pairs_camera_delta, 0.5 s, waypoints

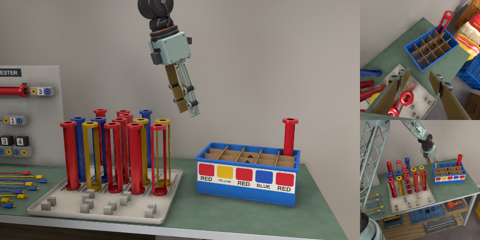R 25 -44 1127, 29 89 34, 45 19 -87, 69. Base. Camera 1311, -1 -98 -22

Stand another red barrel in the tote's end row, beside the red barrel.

position x=-104 y=+10 z=-10 rotation rx=-1.3 ry=-1.0 rz=+2.3 | base forward=+0 left=+0 turn_left=+0.0
